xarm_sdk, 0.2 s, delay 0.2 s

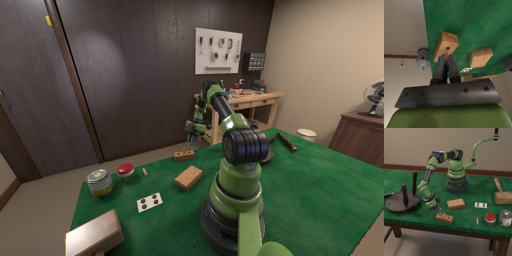R 219 -303 83, 16 35 -92, -91 41 0, 8. Camera 28 292 441, 28 -87 -41, -95 -30 0
arm.set_servo_cartesian([219.5, -302.7, 83.1, -179.9, 22.3, -114.1])
arm.set_gripper_position(73)

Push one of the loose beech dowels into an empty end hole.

arm.set_servo_cartesian([219.7, -301.0, 75.7, -179.9, 22.3, -114.1])
arm.set_gripper_position(2)
